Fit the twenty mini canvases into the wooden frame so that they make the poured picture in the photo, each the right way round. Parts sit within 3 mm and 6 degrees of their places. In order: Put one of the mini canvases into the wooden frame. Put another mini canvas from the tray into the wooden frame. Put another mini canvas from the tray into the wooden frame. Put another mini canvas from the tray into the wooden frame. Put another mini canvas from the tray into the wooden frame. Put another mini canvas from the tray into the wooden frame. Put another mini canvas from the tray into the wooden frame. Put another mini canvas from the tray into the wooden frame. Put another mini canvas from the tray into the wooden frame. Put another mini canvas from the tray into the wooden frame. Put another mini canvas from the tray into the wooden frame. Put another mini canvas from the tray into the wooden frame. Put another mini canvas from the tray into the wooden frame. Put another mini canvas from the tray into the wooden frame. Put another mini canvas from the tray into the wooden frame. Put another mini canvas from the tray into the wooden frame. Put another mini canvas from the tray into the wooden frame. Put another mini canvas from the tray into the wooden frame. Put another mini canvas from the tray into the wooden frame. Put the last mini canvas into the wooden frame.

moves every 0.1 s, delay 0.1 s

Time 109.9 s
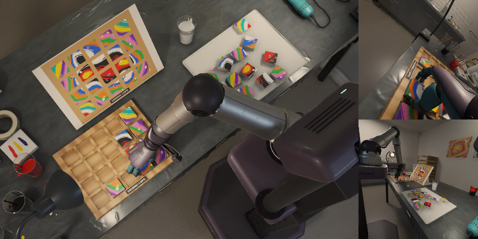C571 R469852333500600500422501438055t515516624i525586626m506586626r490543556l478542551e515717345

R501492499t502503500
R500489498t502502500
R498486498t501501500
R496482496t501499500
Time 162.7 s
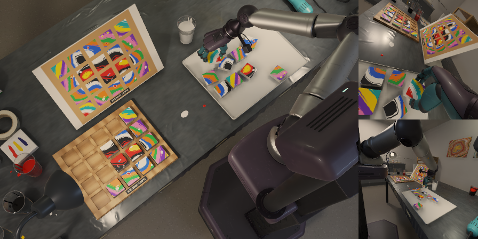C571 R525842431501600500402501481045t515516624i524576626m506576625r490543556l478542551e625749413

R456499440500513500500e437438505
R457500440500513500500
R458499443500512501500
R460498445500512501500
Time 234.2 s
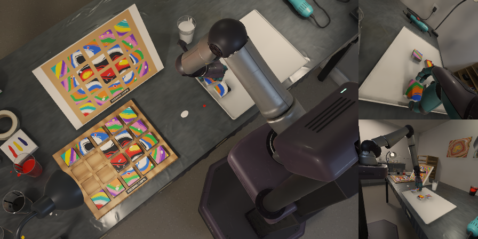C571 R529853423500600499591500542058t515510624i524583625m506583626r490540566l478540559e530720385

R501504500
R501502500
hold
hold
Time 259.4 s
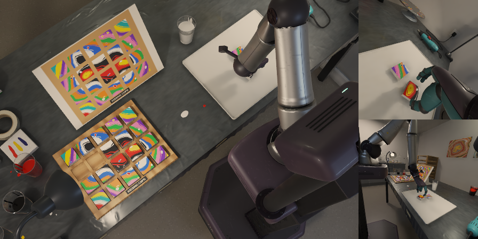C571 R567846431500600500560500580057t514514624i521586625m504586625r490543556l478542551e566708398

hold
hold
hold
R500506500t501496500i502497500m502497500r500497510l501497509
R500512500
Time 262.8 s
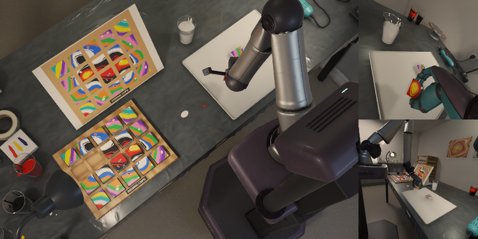C571 R543842415500600500510500599045t515517624i524577625m506577625r490541557l479541552e560704391

R439499460500469501500
R439499460500469500500
R439500460500469500500r500502499e477505491
R439500461500468500500
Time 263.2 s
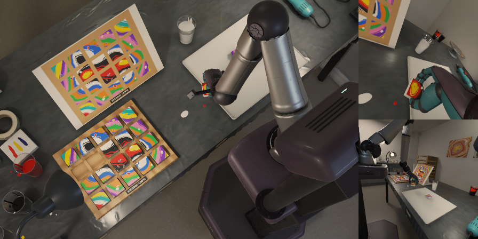C571 R522842402500600500475500597045t515517624i524577625m506577625r490542556l478542551e551705387

R439499461500468501500
R439499461500468501500
R439499461499469501500
R439499461499469501500
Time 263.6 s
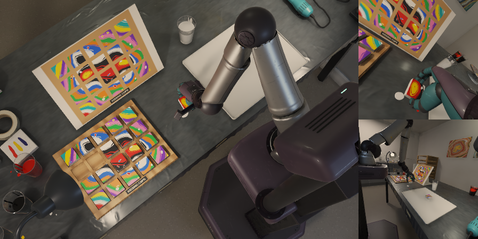C571 R502842388500600500441500581045t515517624i524577625m506577625r490543556l478542551e544707383

R439499461500469501500
R440499461500469501500e479508491
R440499461500469501500e479510491
R439499461500469500500e479510491
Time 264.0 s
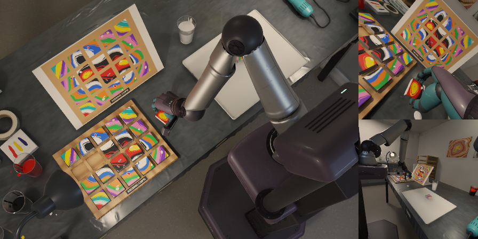C571 R481842375500600500417500555045t515517624i524577625m506577625r490543556l478542551e537709379

R439498461500469500500e478511489
R439498461500469501500e476513487
R439498461499469501500e475514485
R440499461499468501500
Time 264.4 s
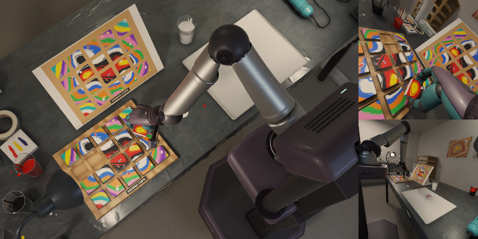C571 R458842360500600500402500518045t515517624i524577625m506577625r490543556l478542551e529713374

R440500462500468501500
R442500463500469501500
R444501465500469501500
R450502468500469500500
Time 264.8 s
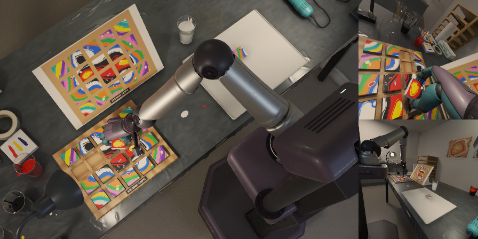C571 R441842349500600500401500486045t515517624i524577625m506577625r490543556l478542551e519720367

R456503472500469500500
R463504477500469501500
R470505481499470501500
R478507486499475501500
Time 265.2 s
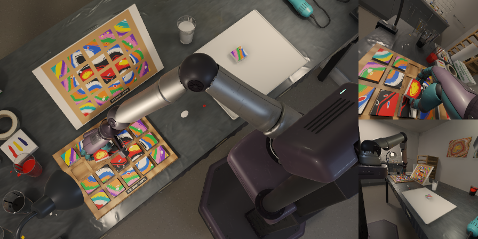C571 R426844339500600500415500448045t515517624i524577625m506577625r490543556l478542551e512730365

R486508491499481500500
R493509495500488500500
R498508497
R500506499500498501500
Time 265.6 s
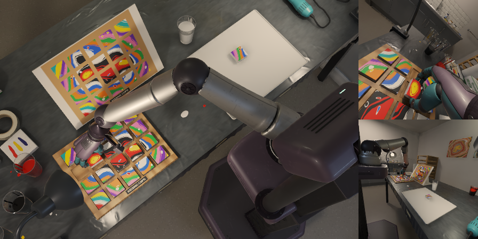C571 R423847338501600500423500437045t515517624i524577625m506577625r490543556l478542551e509738366

R501504499
R501502500
hold
hold
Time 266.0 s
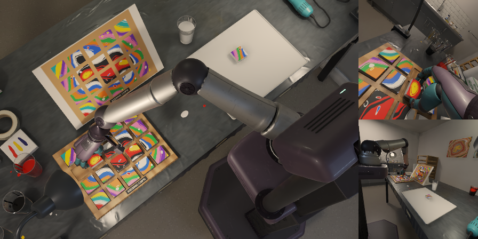C571 R423848337500600499423500436045t515517624i524577625m506577625r490543556l478542551e509739367

hold
R502503500t500515498m499493499
R503506499
R503509499
R502508499
R502507500
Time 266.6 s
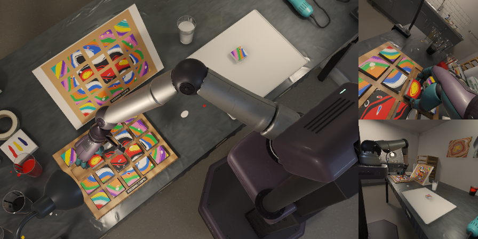C571 R423851337500600499423500437045t515517624i524577625m506577625r490543556l478542551e508741368

R501504500
R501502500
hold
hold
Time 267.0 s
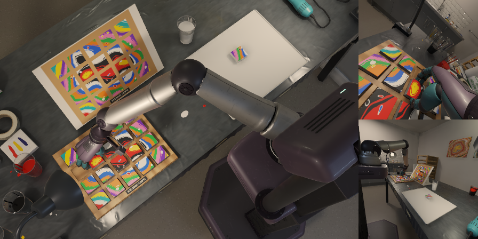C571 R423852337500600499423500437045t515517624i524577625m506577625r490543556l478542551e508742368

hold
Rt499498500i500506500m500505500
Rt499497500
Rt498497500i500507501m501506501
Rt499497500i500507500m501506500
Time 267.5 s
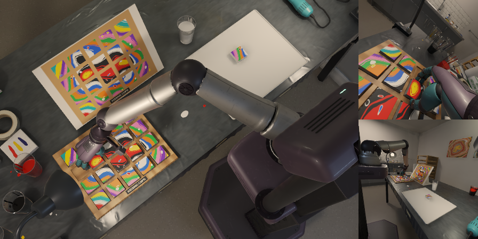C571 R423852337500600499423500437054t514514624i524584626m506583626r490543556l478542551e508742368

Rt499499500i500503500m500504500
Rt500500499m500502499
Rt501501500i500499500
Rt501502499m500499500
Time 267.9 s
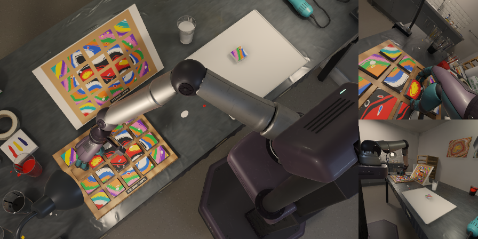C571 R423852337500600499423500437056t514515624i524586626m506585625r490543556l478542551e508742368

Rt501503500
Rt502504500
Rt502505500
Rt502505500
Rt502505500
hold
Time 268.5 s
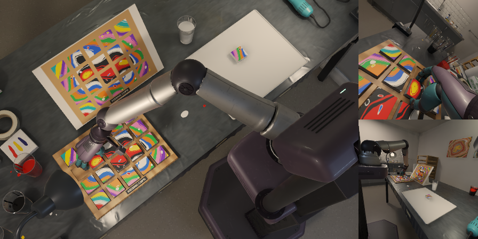C571 R423852338500600499423500437053t515517624i524585626m506585626r490543556l478542551e508742368

R501498499t502503500
R501496499t502502500
R500492498t501501500e499495494
R500489498t501500500
R499485497t500499500
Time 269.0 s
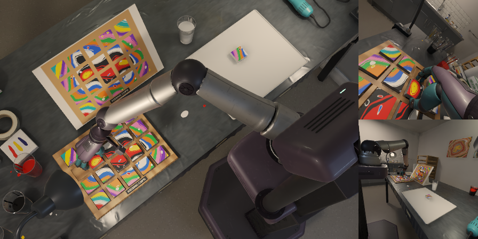C571 R423850337500600499423500436053t516517624i524585626m506585626r490543556l478542551e508740367

R497482496t500498499
R500480499t499498500
R507480505t498499500
R519484514i499500500m499501500
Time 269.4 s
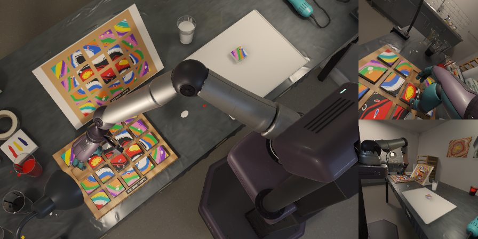C571 R423845337500600499423500436055t516515624i524585626m506585626r490543556l478542551e509736366

R529488523t498501500i498500500m498501500
R540493531
R548496538
R554497542500501500500i499500500
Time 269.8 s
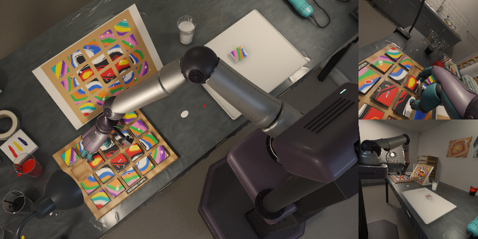C571 R434842346500600500423500437055t514515624i522585626m504585626r490543556l478542551e517729376

R557498543
R557499544e540487538
R557500544
R557500544
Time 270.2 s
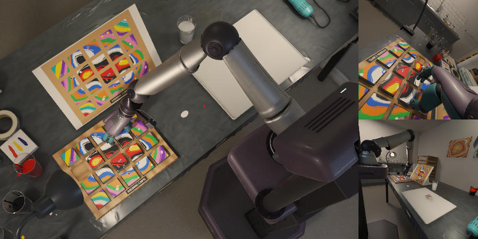C571 R454842363500600500422499437055t514516624i521585626m504585626r490543556l478542551e530725390

R557499544
R557499545500501499500
R557499544
R557500544
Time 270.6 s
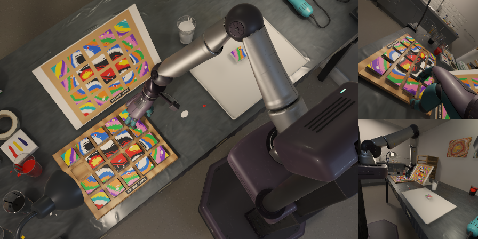C571 R471842377500600500422500438055t514516624i521585626m504585626r490543556l478542551e546722401

R557499544e547495519
R557499544e546495515
R557499544e545495512
R557500544e544497510
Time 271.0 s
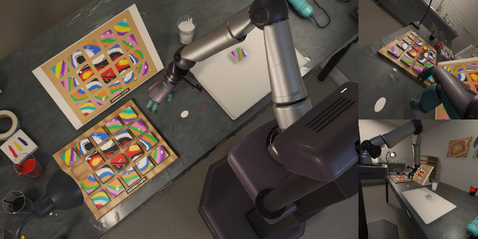C571 R489842392500600500422500438055t514516624i521585626m504585626r490543556l478542551e562720407

R557500545500501500500e543498509
R557500545
R557499545
R557500544
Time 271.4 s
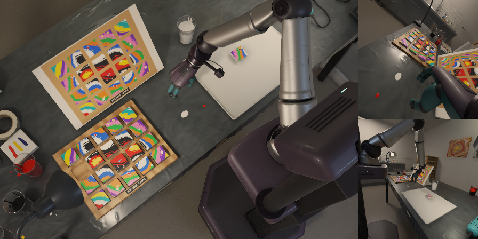C571 R510842409500600500421500439055t514516624i521585626m504585626r490543556l478542551e577720410

R557500544
R557500544
R557500544500501499500e529504501
R557500544e526506501
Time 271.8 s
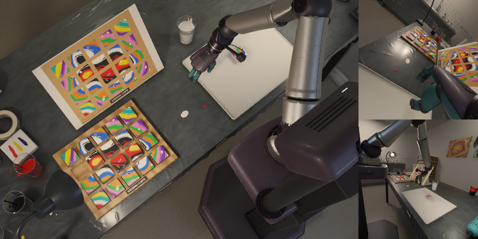C571 R526842423500600500421500439055t514516624i521585626m504585626r490543556l478542551e589721411

R556501544e524508502
R554502542e523511504
R550502539500501500500e521513505
R545503535e518513505
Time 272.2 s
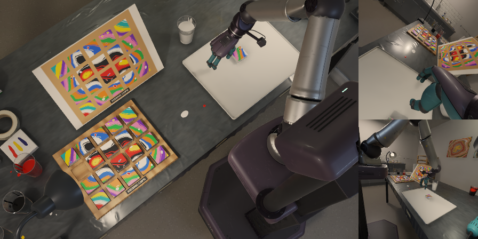C571 R546842439500600499420500440055t514516624i521585626m504585626r490543556l478542551e598724412

R539505530
R532506525
R526507519
R519507514
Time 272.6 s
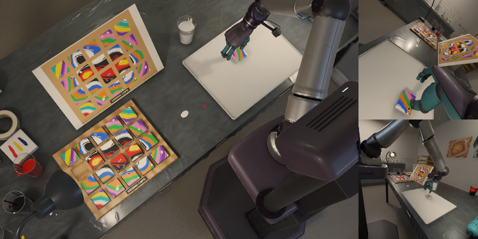C571 R555844447500600499420500440055t514516624i521585626m504585626r490543556l478542551e602728413

R512507508
R507505504
R503503501500501500500
hold
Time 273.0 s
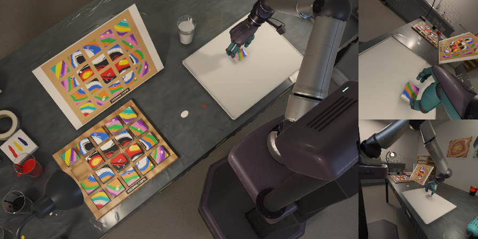C571 R559846449500600499420500440055t514516624i521585626m504585626r490543556l478542551e603731414

hold
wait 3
R499499499
R498499498
hold
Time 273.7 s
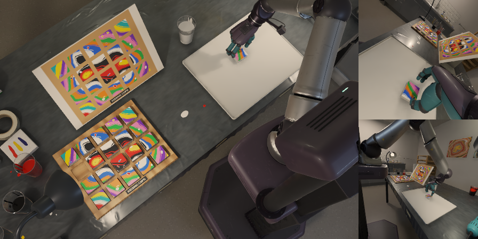C571 R558846449500600499419500441055t514516624i521585626m504585626r490543556l478542551e603731415

hold
hold
hold
R501506500t501495500i503498500m502498500r500497510l501498509
R501512500
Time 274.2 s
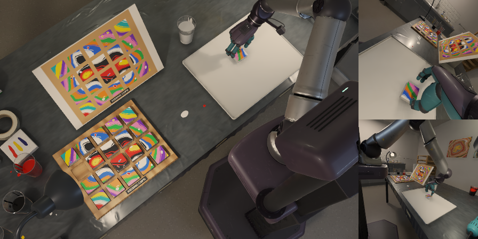C571 R558847449500600499419499441056t514514624i522585626m505585626r490541560l479540555e603731415

R501516500500499500500r500498509l501498507
R500515499r500500502l500500502
R500513499r500500501
R500510499
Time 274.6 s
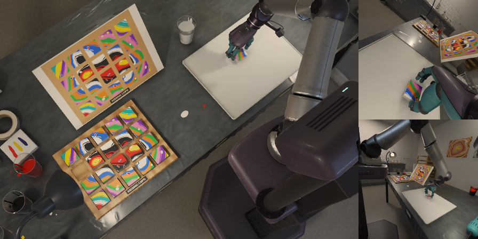C571 R558852449500600499420499440058t515511624i524584626m506584626r490540566l479539559e603735417

R500507499
R500504499
hold
hold
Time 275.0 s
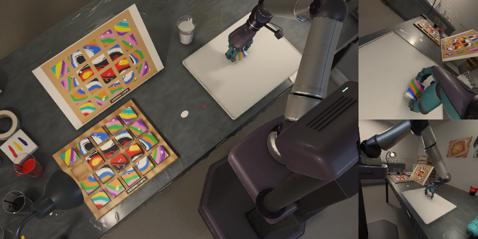C571 R558854449500600499420499440058t515511624i524584626m506584626r490540566l479539559e603736417

hold
Rt500505500i500495500m500495500
hold
Ri500495500m500495500
Rt500504500i500495500m500495500
Rt500504500i500495500m500495500
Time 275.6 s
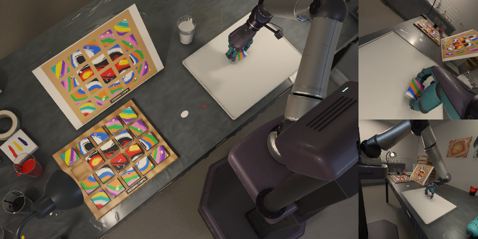C571 R558854449500600499420499440047t515515624i524577626m506577626r490540566l479539559e603736417

Rt500499500i500499500m500499500
Rt501506500i499498500m500498499r500500499
Rt501512498i499496499m500496498r500500497l500500497
Rt501516498i499493499m500494498l501500497
Rr500500497
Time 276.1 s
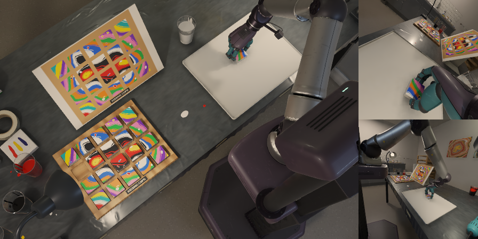C571 R558854449500600499420499440046t515517624i523577626m506577625r490540563l479539557e603736417

R500496499t501514498i500491499m500492499r500500497l501501498
R500490499l500500498
R499481498r500500497l500500498
R497473496t501515498i499492499r500500497l500500498
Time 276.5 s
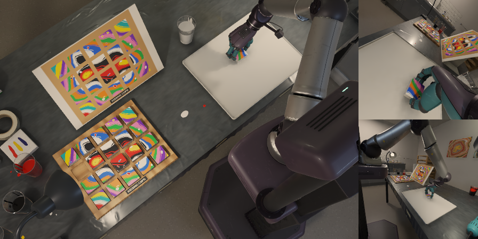C571 R558850449500600499420499440045t515516624i524576626m507577626r490540560l479540555e603734416

R489471490
R476476480501500500500r500501497l500501498
R462483469
R452489461
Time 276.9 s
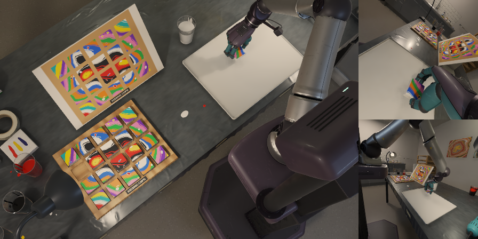C571 R550843442500600500420500440045t515516624i524576626m507576626r490541557l478541552e601727413

R447493456r500501499l500501499e474482494
R445496455
R444498454500499500500
R445499454r499501499
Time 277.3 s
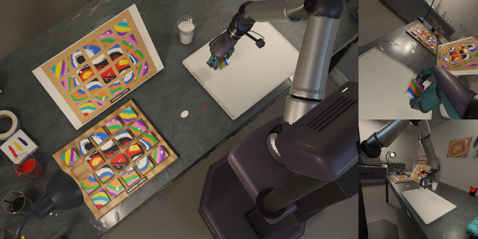C571 R534842429500600500420500440045t515516624i524576626m507576626r490542557l478542552e593721411

R445499454
R445499454
R444499455
R444499455
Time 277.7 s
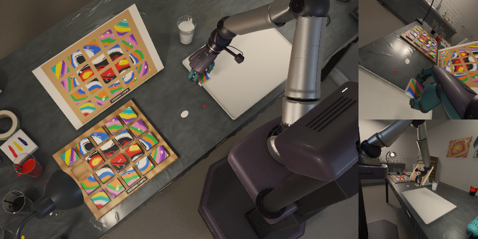C571 R515842414501600500421500439045t515516624i524576626m507576626r490542556l478542551e582720410

R445499455
R445499454500499501500e457500494
R445499454e455501492
R445499455
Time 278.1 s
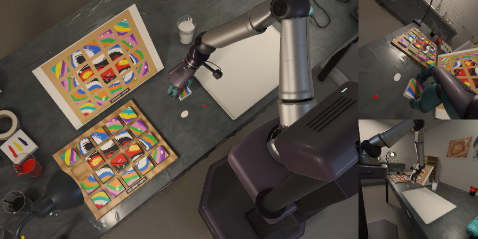C571 R497842399500600500421500439045t515516624i524576626m507576626r490542556l478542551e568720408

R445499455
R445499455
R445499454
R445499454
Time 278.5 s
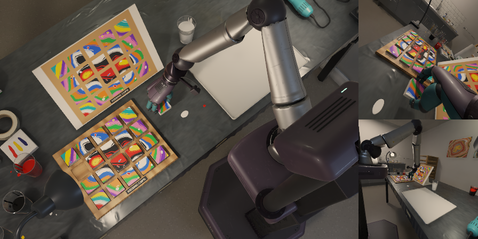C571 R476842382500600500421500438045t515516624i524576626m507576626r490542556l478542551e553721404

R445499455500499500500
R445499455
R446498455
R446498454
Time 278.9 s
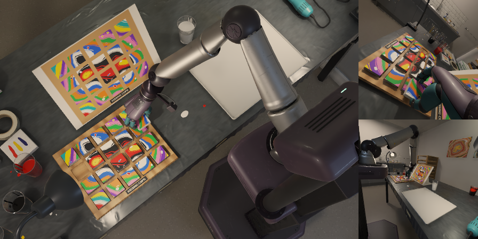C571 R458842367501600500422501438045t515516624i524576626m507576626r490542556l478542551e536723394

R446498455e455509461
R445499455e456511458
R445499455e458513456
R445499454500499501500e460517455
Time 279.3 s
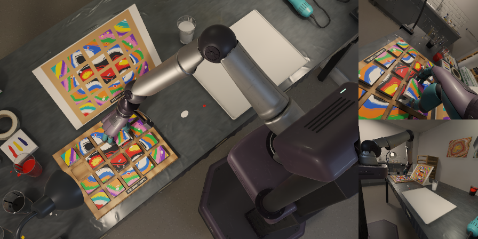C571 R439842351501600500422501438045t515516624i524576626m507576626r490542556l478542551e522727381

R446500456
R449500457
R453501461
R458502464
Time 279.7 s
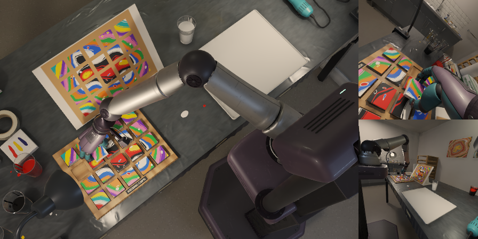C571 R422843337501600500422501437045t515516624i524576626m507576626r490542556l478542551e510734366

R464504469
R470505474
R477506480
R484506486
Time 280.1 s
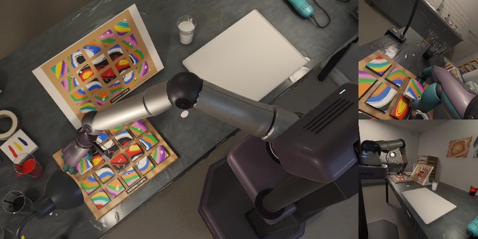C571 R413844329501600500422501437045t515516624i524576626m507576626r490542556l478542551e504742356

R491508491
R496508495500499501500
R499508498
R500505500
